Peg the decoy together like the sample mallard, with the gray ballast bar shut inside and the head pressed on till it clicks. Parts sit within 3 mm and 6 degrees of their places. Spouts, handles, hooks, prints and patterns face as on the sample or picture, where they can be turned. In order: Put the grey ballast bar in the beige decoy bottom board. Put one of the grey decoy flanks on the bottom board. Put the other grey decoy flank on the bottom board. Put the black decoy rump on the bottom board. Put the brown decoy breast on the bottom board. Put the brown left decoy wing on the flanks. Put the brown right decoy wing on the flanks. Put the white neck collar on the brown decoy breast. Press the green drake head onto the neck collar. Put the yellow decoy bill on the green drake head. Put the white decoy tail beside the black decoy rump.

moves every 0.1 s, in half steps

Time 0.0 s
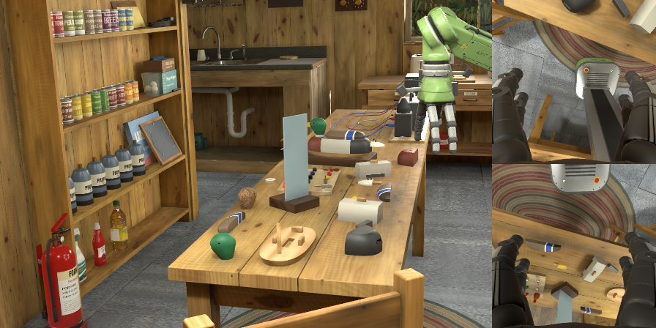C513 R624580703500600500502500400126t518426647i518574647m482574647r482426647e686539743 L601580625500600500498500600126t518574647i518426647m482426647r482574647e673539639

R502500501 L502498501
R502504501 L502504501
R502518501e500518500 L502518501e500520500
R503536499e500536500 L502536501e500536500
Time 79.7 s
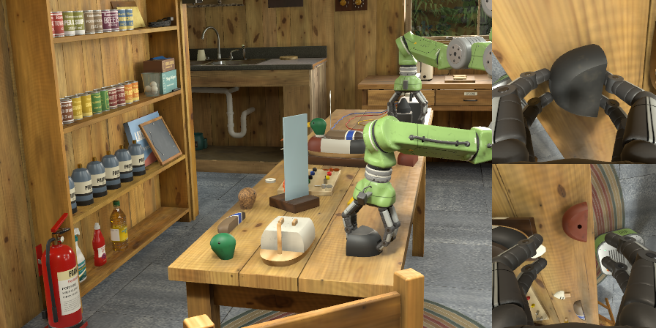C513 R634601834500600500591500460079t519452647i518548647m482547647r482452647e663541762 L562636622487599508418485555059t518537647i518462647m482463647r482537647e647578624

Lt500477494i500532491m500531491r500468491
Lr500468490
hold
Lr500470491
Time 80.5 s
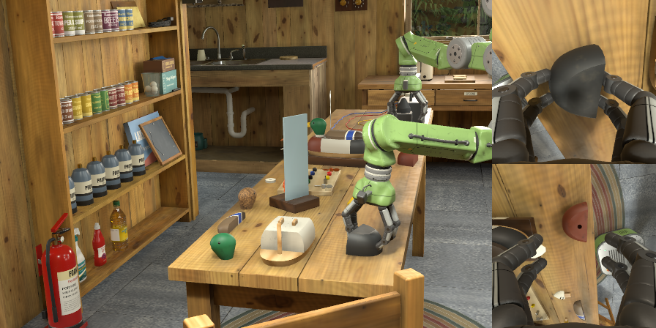C513 R634601834500600500591500460079t519452647i518548647m482547647r482452647e663541762 L562635622488599508418486555055t518535646i518464646m482464646r482535646e646578624

L498486499502498501500
L496472502502492504500
L484450513503476507500
L473430525504458508500m500525493r500476493
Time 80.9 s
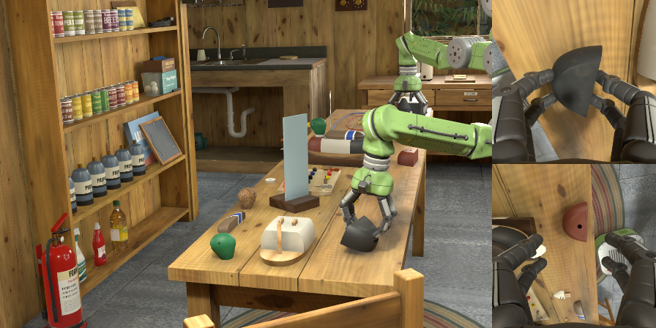C513 R634601834500600500591500460079t519452647i518548647m482547647r482452647e663541762 L560627624484598507412483545049t518532646i518468646m482469646r482528645e646577624

L461422536505442511500
L453424545504432515500
L450446549503426517500
L449470550502424516500t500482495i500526491m500526491r500476492
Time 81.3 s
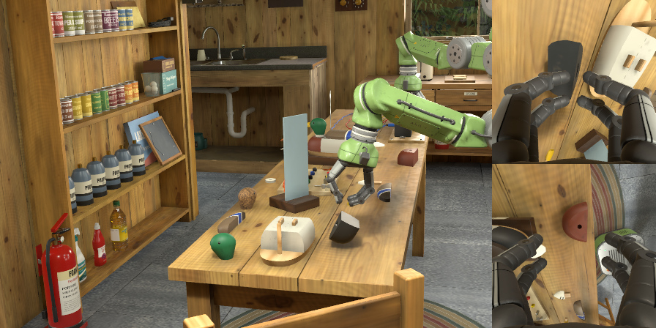C513 R634601834500600500591500460079t519452647i518548647m482547647r482452647e663541762 L550614633472596498404472497010t518516641i518490640m482489640r482510640e641575627

L449492550500424514500t500486497i500515495m500516495r500484495
L448498549497422515500t500508506i500485508m500485508r500515508
L462500535497442512500m500483508
L484498516t500512505r500516506
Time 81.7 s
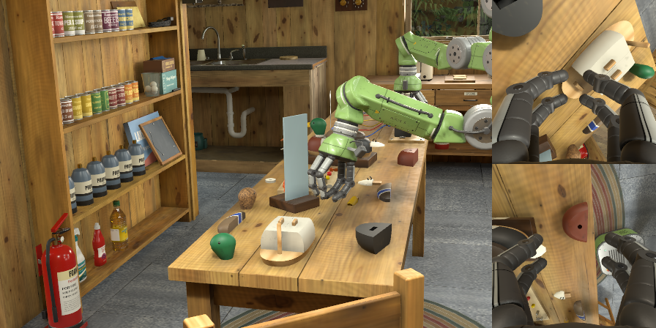C513 R634601834500600500591500460079t519452647i518548647m482547647r482452647e663541762 L540614642468593482418464456023t518521646i518482646m482481646r482519646e633574634

Li500492502
hold
L502498497500500500500t500501500i500498500m500498500r500502500
Lt500507500i500493500m500493500r500507500
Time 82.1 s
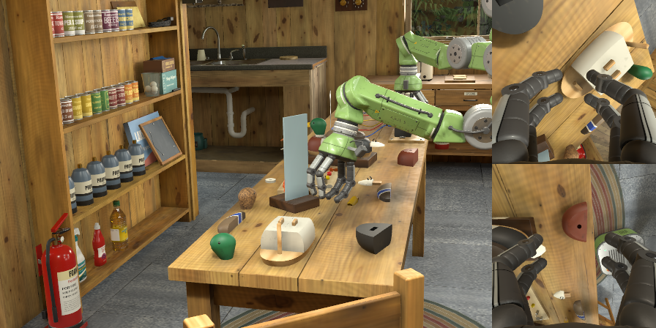C513 R634601834500600500591500460079t519452647i518548647m482547647r482452647e663541762 L540613642468593482418463456031t518523647i518477647m482476647r482523647e632574634

L501500498500502500500t500512500i500488500m500488500r500512500
L508502496501508498500t500516500i500483500m500484500r500517500
L517504490503518495500t500517500i500482500m500482500r500518500
L528508480505532489500t500514500i500485500m500485500r500515500
